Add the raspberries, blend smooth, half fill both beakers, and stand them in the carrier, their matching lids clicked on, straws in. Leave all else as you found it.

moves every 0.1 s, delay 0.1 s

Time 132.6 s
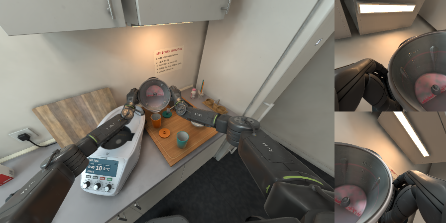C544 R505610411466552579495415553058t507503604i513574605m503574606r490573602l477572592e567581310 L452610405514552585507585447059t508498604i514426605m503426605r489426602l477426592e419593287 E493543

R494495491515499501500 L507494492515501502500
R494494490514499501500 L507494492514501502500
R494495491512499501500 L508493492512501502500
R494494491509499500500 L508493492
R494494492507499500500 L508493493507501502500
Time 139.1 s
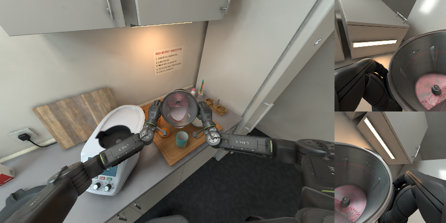C544 R545609370481543588503411545058t507503604i513574605m503574606r489573602l477572592e610578284 L493610374528543585499589455059t507498604i513426605m503426605r489427602l477426592e421606278 E493543

R507501480505501499500 L520500482
L512499488
R495498494
hold
hold
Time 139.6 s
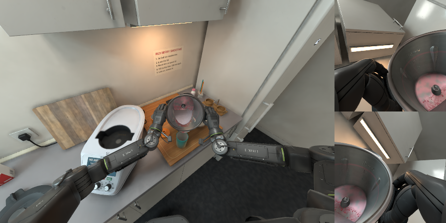C543 R551611363484542590505410543058t507503604i513574605m503574606r489573602l476572592e613578279 L499611368531542585497590457059t507498604i513426605m503426605r489427602l477426592e422609276 E493543

L506495495503501500500
hold
hold
hold
hold
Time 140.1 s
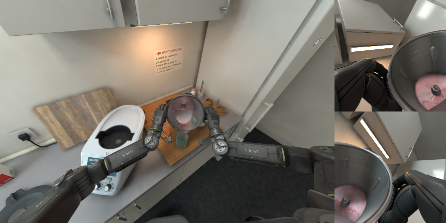C544 R551611363484541590505410543058t507503604i513574605m503574606r489573602l476572592e614578279 L499611368531542585497590457059t507498604i513426605m503426605r489427602l477426592e423609276 E493543

hold
hold
L505494496
hold
hold
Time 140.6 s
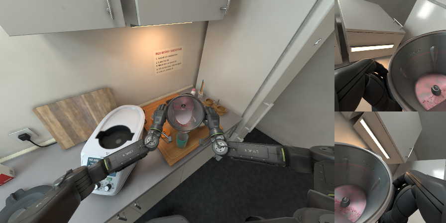C544 R551611363484542590505410543058t507503604i513574605m503574606r489573602l476572592e614578279 L499611368531542585497590457059t507498604i513426605m503426605r489427602l477426592e423609276 E493543

hold
hold
hold
L505495496
hold
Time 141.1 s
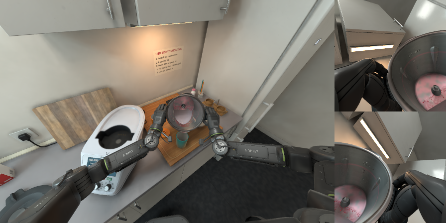C544 R551611363484541590505410543058t507503604i513574605m503574606r489573602l476572592e614578279 L499611368531542585497590457059t506498604i513426605m503426605r489426602l477426592e423609276 E493543

hold
hold
hold
hold
hold
